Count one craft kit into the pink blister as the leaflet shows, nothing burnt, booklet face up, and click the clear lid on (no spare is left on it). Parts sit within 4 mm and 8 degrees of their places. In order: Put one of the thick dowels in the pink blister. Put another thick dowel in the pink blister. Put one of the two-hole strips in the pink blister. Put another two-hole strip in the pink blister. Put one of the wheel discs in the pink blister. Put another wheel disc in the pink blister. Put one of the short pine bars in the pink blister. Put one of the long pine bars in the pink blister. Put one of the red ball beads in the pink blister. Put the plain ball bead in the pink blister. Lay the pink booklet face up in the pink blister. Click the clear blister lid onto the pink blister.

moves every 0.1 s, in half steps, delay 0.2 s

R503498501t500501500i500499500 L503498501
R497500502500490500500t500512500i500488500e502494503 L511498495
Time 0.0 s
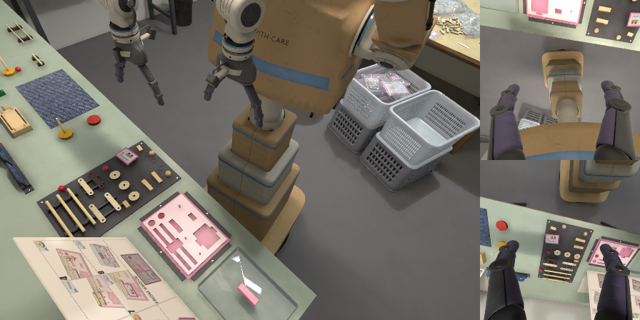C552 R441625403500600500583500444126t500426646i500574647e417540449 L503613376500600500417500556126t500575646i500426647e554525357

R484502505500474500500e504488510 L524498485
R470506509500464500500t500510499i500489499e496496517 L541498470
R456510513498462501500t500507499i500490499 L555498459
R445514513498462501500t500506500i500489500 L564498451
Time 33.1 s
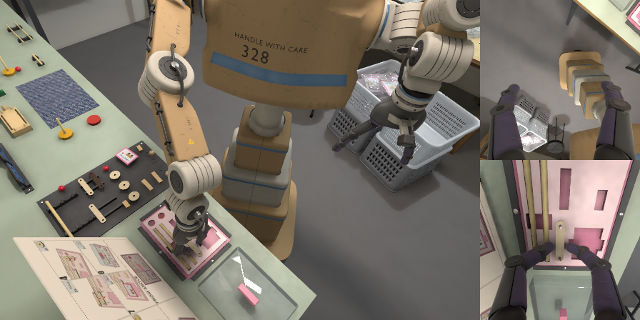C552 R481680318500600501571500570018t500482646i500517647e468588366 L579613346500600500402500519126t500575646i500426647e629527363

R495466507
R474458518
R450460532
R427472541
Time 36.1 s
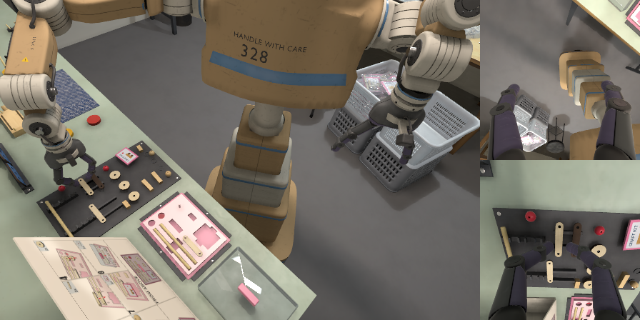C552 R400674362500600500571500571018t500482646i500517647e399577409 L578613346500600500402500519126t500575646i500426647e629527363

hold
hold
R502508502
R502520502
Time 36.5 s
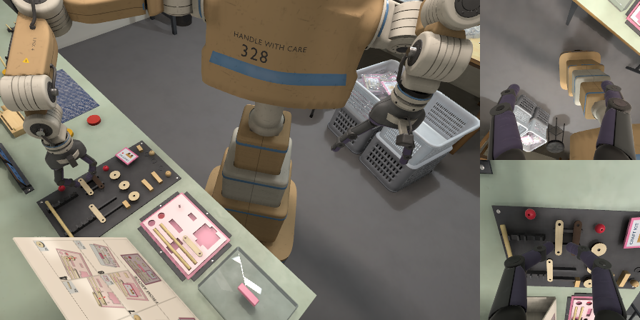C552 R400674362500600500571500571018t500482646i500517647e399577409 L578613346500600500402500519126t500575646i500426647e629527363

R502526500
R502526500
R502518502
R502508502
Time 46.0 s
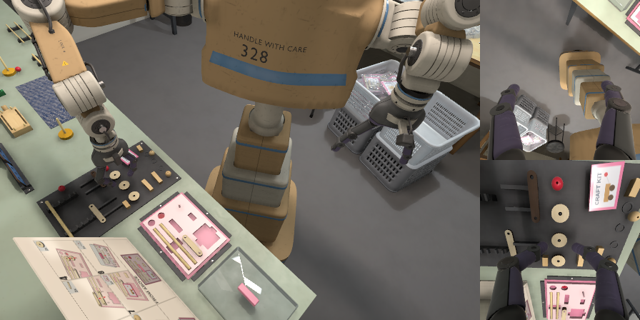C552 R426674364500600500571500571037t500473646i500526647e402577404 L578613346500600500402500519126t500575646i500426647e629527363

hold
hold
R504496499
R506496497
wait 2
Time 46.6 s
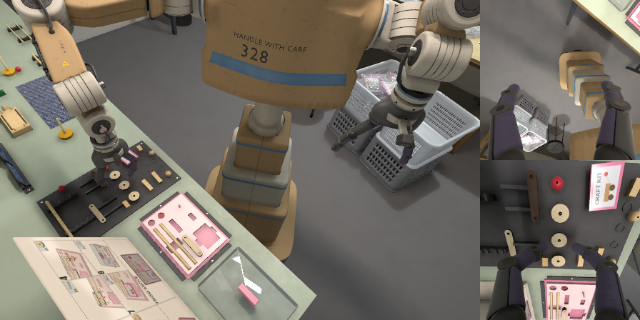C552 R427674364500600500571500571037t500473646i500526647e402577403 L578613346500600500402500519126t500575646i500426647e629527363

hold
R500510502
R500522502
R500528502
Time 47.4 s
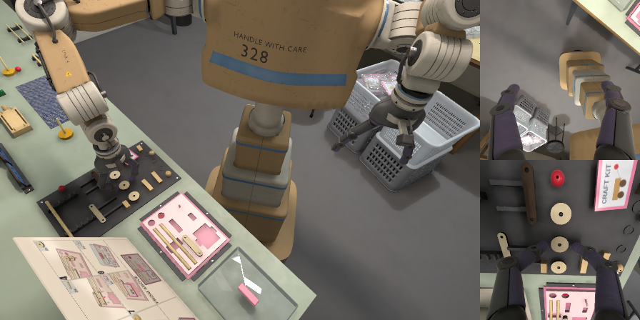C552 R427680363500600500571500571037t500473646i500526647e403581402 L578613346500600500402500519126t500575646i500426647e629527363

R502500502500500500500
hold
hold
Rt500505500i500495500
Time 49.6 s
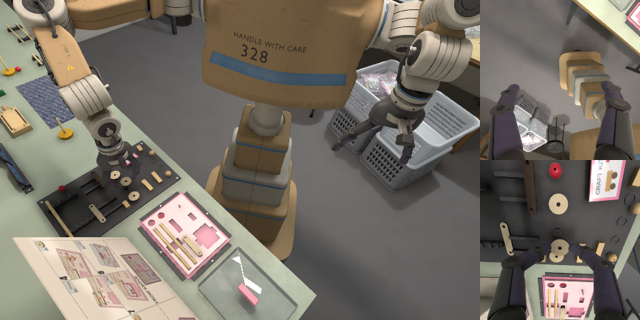C552 R433672361500600499570501571025t500479646i500520646e406577397 L578613346500600500402500519126t500575646i500426647e629527363

R594496468e565502432
R594498468
R592500468
R577508474
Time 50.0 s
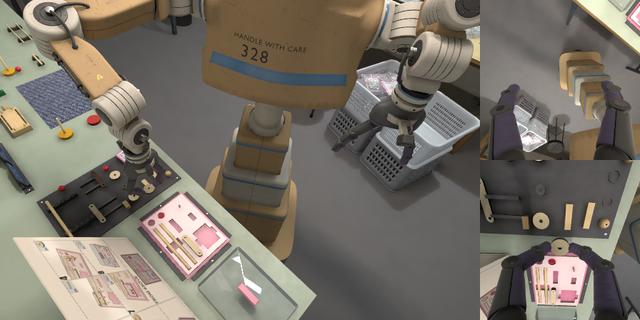C552 R450672354499600500570500571025t500479646i500520646e415577386 L578613345500600500402500519126t500575646i500426647e629527362

R556512482
R533516491
R512516498
R502510502
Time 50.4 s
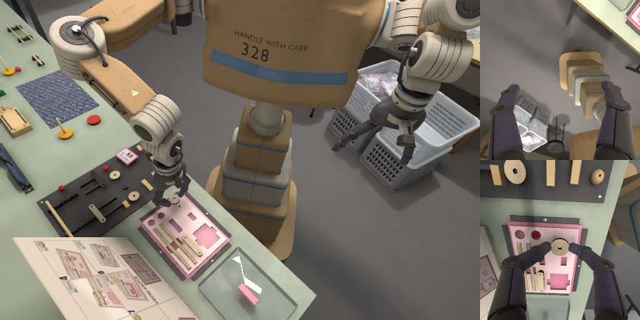C552 R468674348500600500570500571025t500479646i500520646e430581375 L579613345500600500402500519126t500575646i500426647e629526362

hold
hold
hold
hold
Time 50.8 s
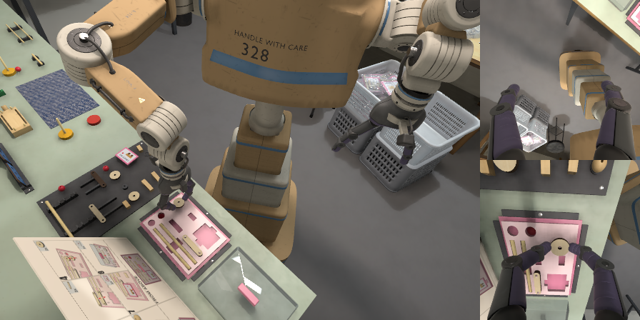C552 R469676348500600500570500571025t500479646i500520646e430582375 L579613346500600500402500519126t500575646i500426647e629526362

hold
R496498503
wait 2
R500496502500502500500
hold
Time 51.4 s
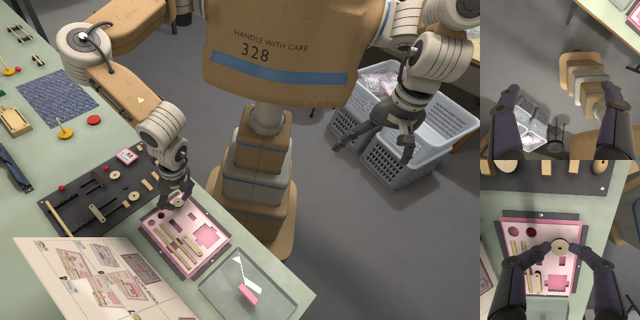C552 R468677348500600500570500571025t500479646i500520646e430582375 L579613346500600500402500519126t500575646i500426647e629526362

R500498502
R501502504
R501506504
R501506504
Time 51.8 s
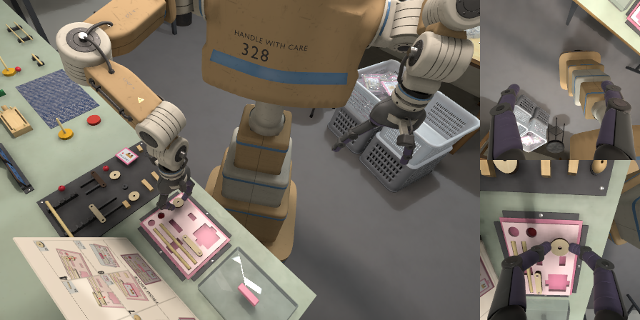C552 R468677348500600500571500571025t500479646i500520646e430582375 L579613346500600500402500519126t500575646i500426647e629526362

R500506502
R500506502
R500508502
R500506502
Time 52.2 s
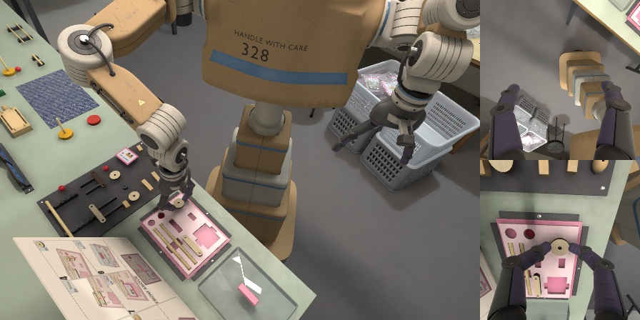C552 R468679348500600500571500571025t500479646i500520646e430584375 L579613346500600500402500519126t500575646i500426647e629526362

R501504504
R501502504
hold
R498498502
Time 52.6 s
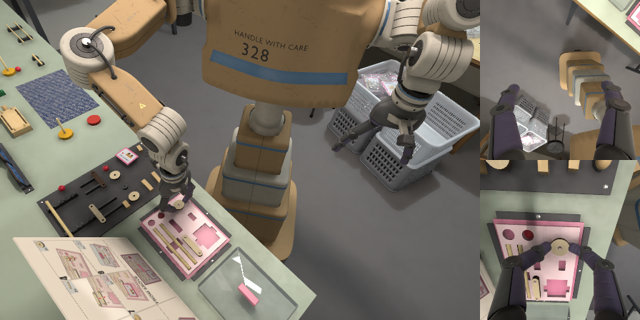C552 R468680348500600500571500571025t500479646i500520646e431585375 L579613346500600500402500519126t500575646i500426647e629526362

hold
Rt500507498i500491498
Rt500502499i500497499
Rt500499500i500501500
Rt500497500i500503500
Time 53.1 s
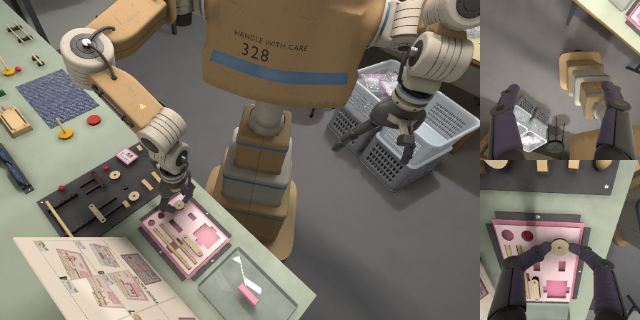C552 R468680348500600500571500571026t500479646i500521646e431585375 L579613346500600500402500519126t500575646i500426647e629526362

Rt500497500
hold
Ri500501500
Rt500499500i500501500
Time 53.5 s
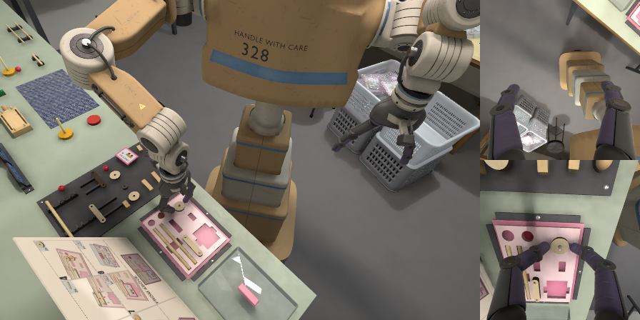C552 R468680348500600500571500571033t500475646i500524647e431585375 L579613346500600500402500519126t500575646i500426647e629526362

Ri500501500
Ri500501500
Ri500501500
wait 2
R500482502500504500500t500499500i500501500
R496468503500510500500
R479460507500520500500t500499500i500501500
R457458510500532500500
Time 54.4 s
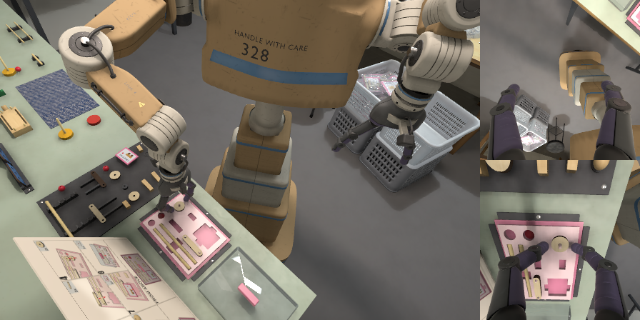C552 R468677348500600500573500568035t500474646i500526647e430583375 L579613346500600500402500519126t500575646i500426647e629526362

R434474516502536500500
R418490518502536500500
R412498519500536500500
R412498519500538500500
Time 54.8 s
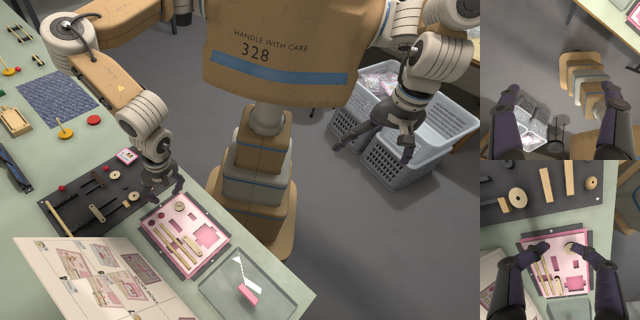C552 R455672351500600500588500548036t500473646i500526647e419580382 L579613346500600500402500519126t500575646i500426647e629526362

R426498517500536500500
R439500513500536500500
R461504510500532500500
R479506507500526500500
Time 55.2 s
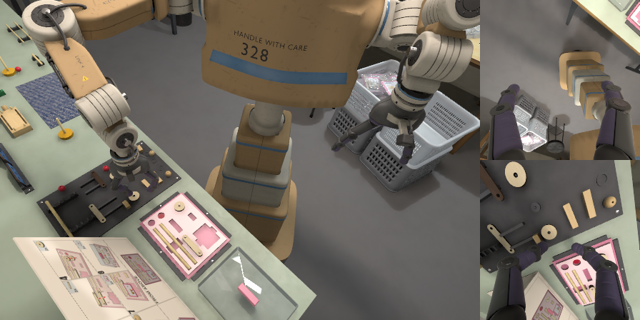C552 R440672354501600500597499525036t500473646i500526647e411580391 L578613346500600500402500519126t500575646i500426647e629526362

R492504503500514502500
hold
hold
R502496502500500500500
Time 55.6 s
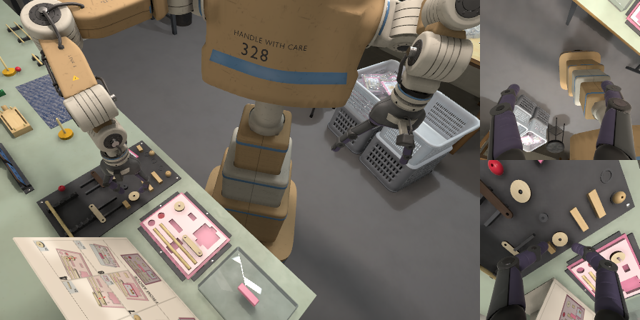C552 R435674354500600500600500510036t500473646i500526647e408581394 L578613346500600500402500519126t500575646i500426647e629526362

R502498502
R500508502e505498493
R500520502
R498526502
R498528502498502500500
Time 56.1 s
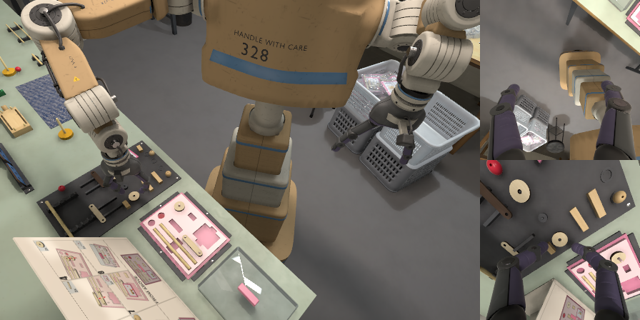C552 R435675354500600500600500510036t500473646i500526647e409581393 L578613346500600500402500519126t500575646i500426647e629526362

R500520502
R500510502
hold
hold
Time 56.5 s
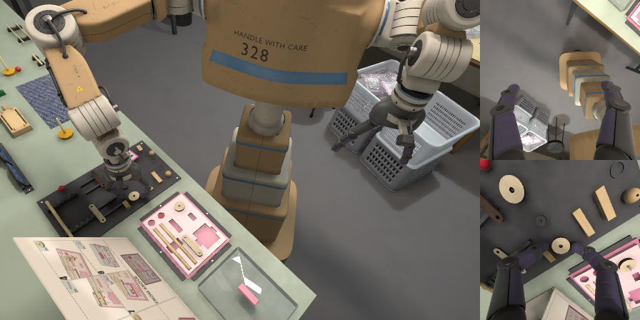C552 R435681354500600500600500509036t500473646i500526647e409584393 L578613346500600500402500519126t500575646i500426647e629526362

hold
hold
hold
R504496501
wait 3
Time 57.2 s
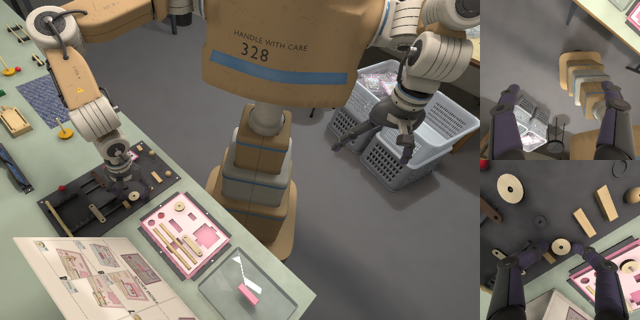C552 R435681354500600500600500509036t500473646i500526647e409584393 L578613346500600500402500519126t500575646i500426647e629526362

Rt500505500i500495500
hold
Ri500495500
Rt500504500i500495500
Rt500502500i500497499
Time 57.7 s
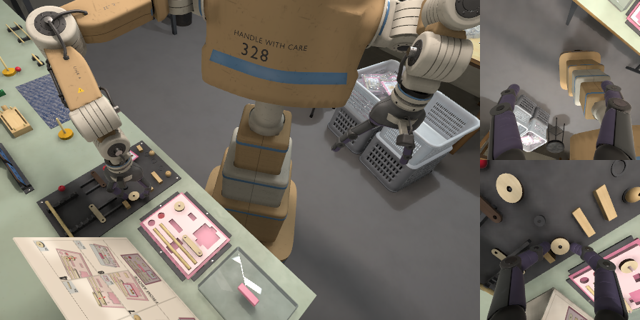C552 R435681354500600500600500509028t500478646i500522647e409584393 L578613346500600500402500519126t500575646i500426647e629526362

Rt500505498i500492497
Rt500508497i500488495
Ri500487496
Rt500509497
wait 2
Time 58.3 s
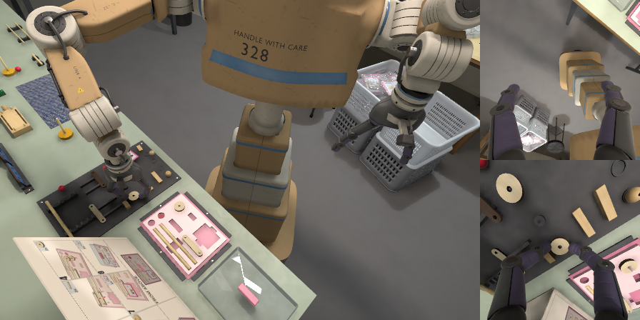C552 R435681354500600500600500509025t500479646i500520646e409584393 L578613346500600500402500519126t500575646i500426647e629526362

R500482502500496500500
R504466501500488500500
R524456498500478500500
R547454493500468500500
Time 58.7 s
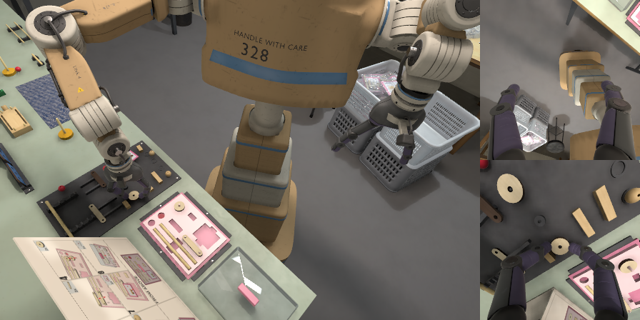C552 R435679354500600500599500511025t500479645i500521646e409582393 L578613346500600500402500519126t500575646i500426647e629526362

R571470487500464502500
R589488485502464502500
R600496481502462500500
R597500484500462500500
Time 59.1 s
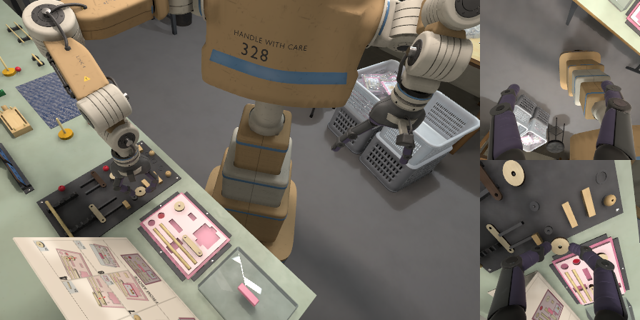C552 R444672353500600500595500531025t500479645i500521646e413580389 L578613346500600500402500519126t500575646i500426647e629526362

R581506488500464500500
R561514491500466498500
R536518497500468498500e532502481
R512516500498474500500e519502489
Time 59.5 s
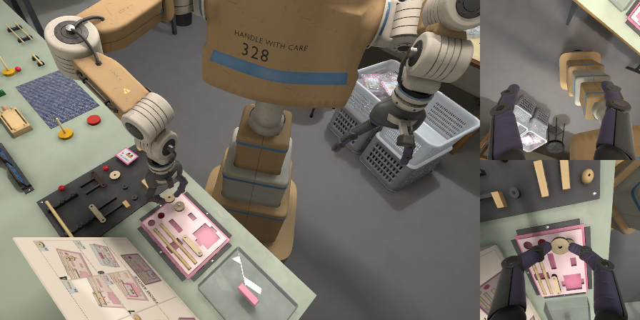C552 R464673348499600501583500556025t500479645i500521646e426581377 L579613345500600500402500519126t500575646i500426647e629526362

R500508502498484500500
R498502502
hold
hold
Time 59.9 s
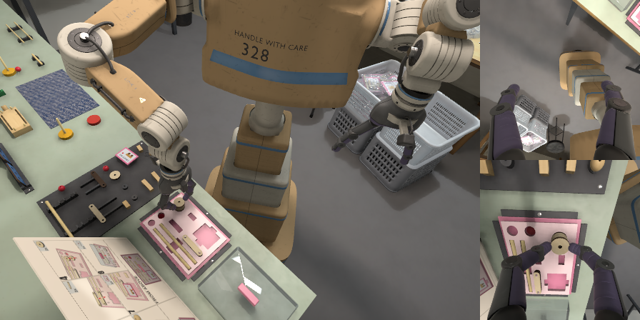C552 R469676348500600500570500571025t500479645i500521646e430582375 L579613346500600500402500519126t500575646i500426647e629526362

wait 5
R498500502
R498504502
R500508502
R500510502
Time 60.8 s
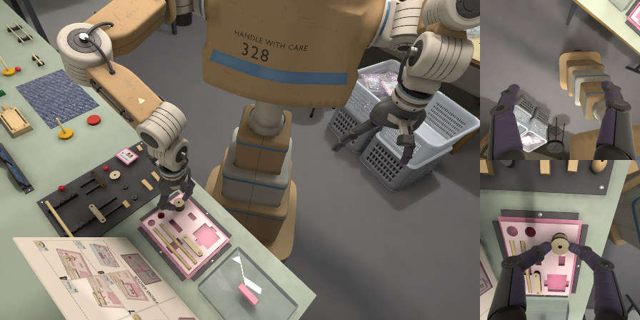C552 R468677348500600500570500571025t500479645i500521646e430582375 L579613346500600500402500519126t500575646i500426647e629526362

R500508502
R500506502
R501504504
hold
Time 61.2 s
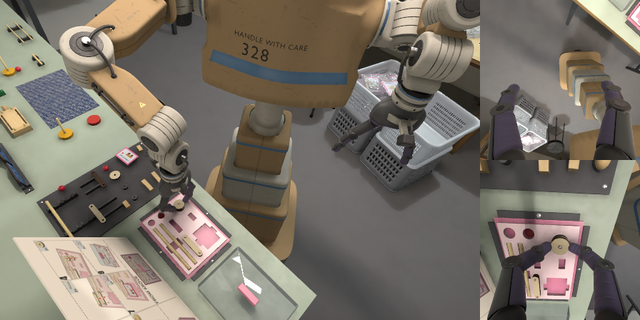C552 R469680348500600500570500571025t500479645i500521646e431584375 L579613346500600500402500519126t500575646i500426647e629526362

hold
R498498502
hold
R500498502t500504499i500494498
Rt500499500i500499500
Rt500498500i500502500
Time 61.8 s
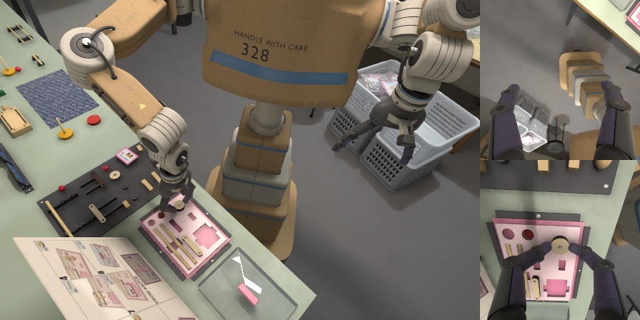C552 R469680348500600500570500571025t500479646i500521646e431584375 L579613346500600500402500519126t500575646i500426647e629526362

Rt500497500i500503500
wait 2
Rt500499500i500502500
hold
Rt500499500
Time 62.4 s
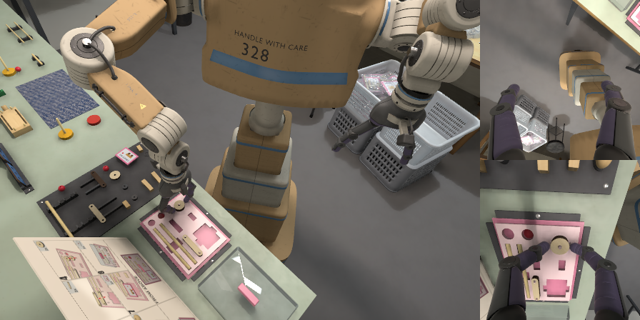C552 R469680348500600500570500571034t500474646i500525646e431584375 L579613346500600500402500519126t500575646i500426647e629526362

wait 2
R498482502t500504500i500495500
R494466503
R474460502t500504500
R448464502t500504500i500495500
R422476504t500504500i500496500
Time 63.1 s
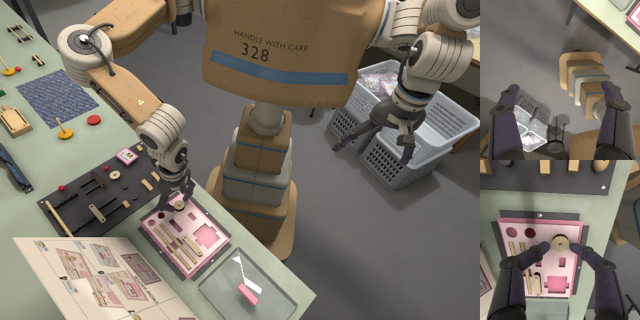C552 R468676348500600500570500571027t500478646i500522646e428581376 L579613346500600500402500519126t500575646i500426647e629526362

R407490502t500502499i500497499
R403498502500502500500t500505498i500492497
R405498502t500501500i500498500
R417498502t500504500i500494499
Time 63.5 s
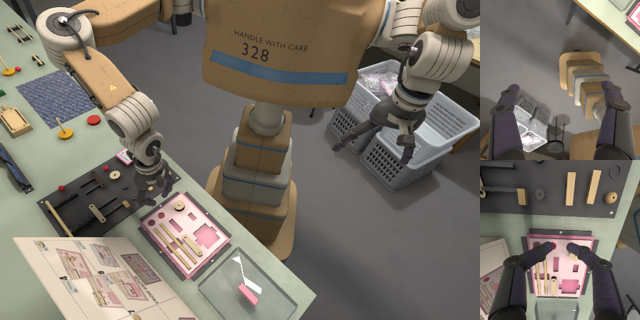C552 R450672348500600500571500571019t500482645i500517646e417578384 L578613346500600500402500519126t500575646i500426647e629526362

R434500502t500505499i500492498
R456504503t500500501i500500501
R478506501500502502500t500497501i500505502
R494504501
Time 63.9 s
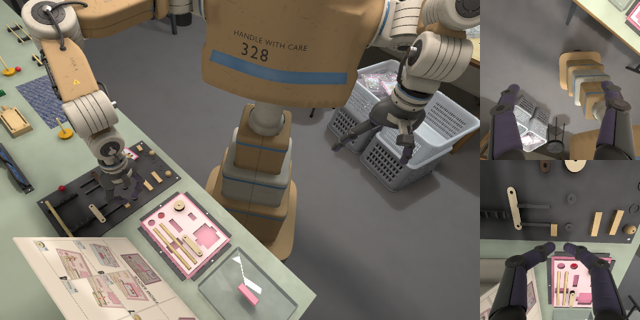C552 R433673348501600500571500570006t500487644i500510644e411578390 L578613346500600500402500519126t500575646i500426647e629526362

hold
Ri500502500
hold
R500496502i500501500
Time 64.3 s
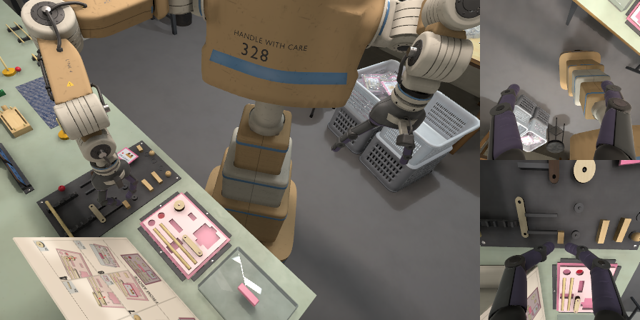C552 R431674348500600500572500570017t500483646i500516646e411578390 L578613346500600500402500519126t500575646i500426647e629526362

hold
R502504502
R503518504
R503528504e507514495
R501530504500502500500e509512493
R501524504
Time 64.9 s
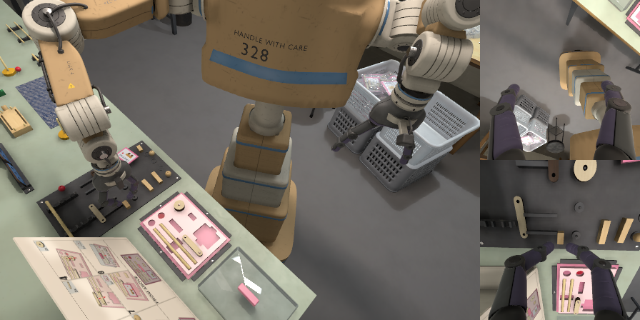C552 R432677348500600500572500570017t500483646i500517646e412580390 L578613346500600500402500519126t500575646i500426647e629526362

R502514502
R500508502
hold
hold
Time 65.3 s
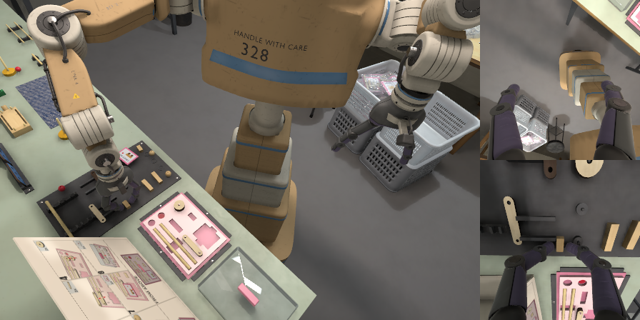C552 R432682348500600500572500569017t500483646i500516646e413582389 L578613346500600500402500519126t500575646i500426647e629526362

hold
Rt500504500i500496500
hold
Rt500504500i500496500
Rt500504500i500496500
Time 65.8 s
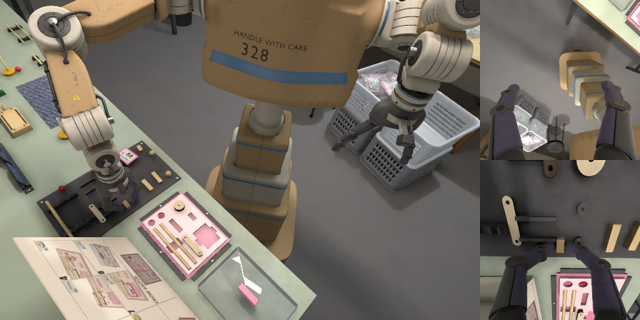C552 R431682348500600500572500569012t500486646i500514646e413582389 L578613346500600500402500519126t500575646i500426647e629526362

Rt500501500i500499500
Rt500503499i500494498
Rt500505497i500491496
hold
Rt500507497i500490496
Rt500507498
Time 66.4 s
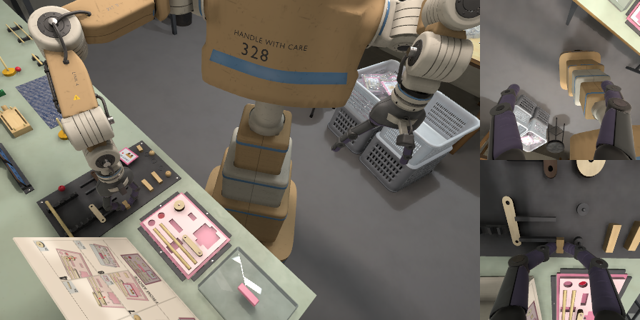C552 R431682348500600500572500569008t500487645i500512646e413582389 L578613346500600500402500519126t500575646i500426647e629526362

hold
hold
hold
R502480502
